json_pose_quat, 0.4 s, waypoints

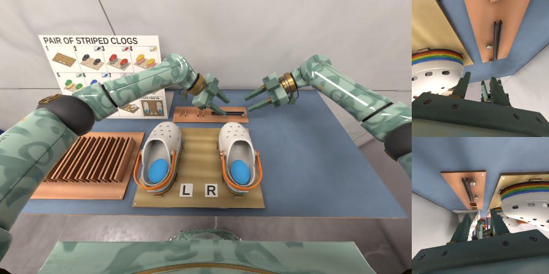R 595 -170 94, -1 79 -62, -98 -12 -15, 44. L 574 -70 95, -2 -74 -67, 90 -31 32, 44. Base. Head 0 55. Camera 179 0 458, 57 0 -82, 0 -100 0
{"right": {"position": [0.595, -0.170, 0.094], "rotation": [0.337, -0.696, 0.570, 0.279], "gripper": 0.044}, "left": {"position": [0.574, -0.070, 0.095], "rotation": [0.340, 0.778, 0.480, -0.220], "gripper": 0.044}, "base": [0.000, 0.000, 0.000], "head": [0.001, 0.960]}

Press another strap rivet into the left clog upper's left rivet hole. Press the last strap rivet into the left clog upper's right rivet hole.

{"right": {"position": [0.611, -0.169, 0.058], "rotation": [0.331, -0.624, 0.630, 0.322]}, "left": {"position": [0.607, -0.079, 0.069], "rotation": [0.323, 0.637, 0.620, -0.326]}}
